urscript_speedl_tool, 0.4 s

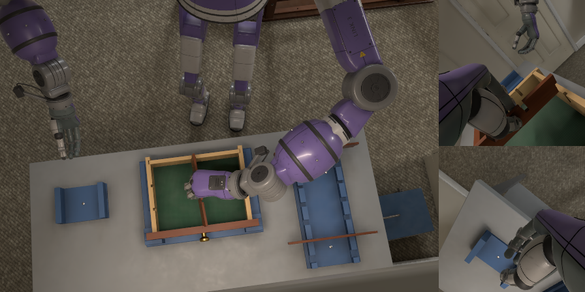R -415 1082 224, 11 20 -97, -12 97 19, 16, tips 15 31 125, 22 62 125, 4 62 125, -12 63 122. L -54 1052 135, -29 95 -7, 95 28 -9, 0, tips 16 -40 124, 20 -57 126, 4 -53 125, -13 -50 121. Base. Camera 1193, 0 98 22, 100 0 0

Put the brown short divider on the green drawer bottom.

speedl(in_tool([0.000, 0.000, 0.000, 0.00, 0.00, 0.00]), a=5) # right
rq_move(212) # right
set_thumb([0.000, 0.000, 0.000]) # right
set_index([0.000, 0.000, 0.000]) # right
set_middle([0.000, 0.000, 0.000]) # right
set_ring([0.000, 0.000, 0.000]) # right
speedl(in_tool([0.001, -0.010, 0.003, 0.03, 0.02, 0.09]), a=5) # left
rq_move(255) # left
set_thumb([0.000, 0.000, 0.000]) # left
set_index([0.000, 0.000, 0.000]) # left
set_middle([0.000, 0.000, 0.000]) # left
set_ring([0.000, 0.000, 0.000]) # left
set_base([0.000, 0.000, 0.000])
